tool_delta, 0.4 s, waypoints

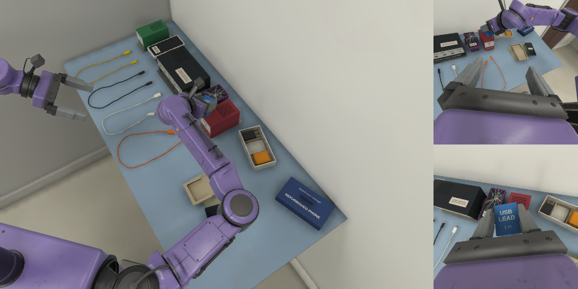R -35 848 693, 43 61 66, 84 1 -55, 52. L -369 702 572, 87 50 2, 2 -1 -100, 94. Base. Camera 1023, 0 85 52, 100 0 0

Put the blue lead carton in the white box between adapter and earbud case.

R499497500500500500499 L499498498500500500500 B469502441
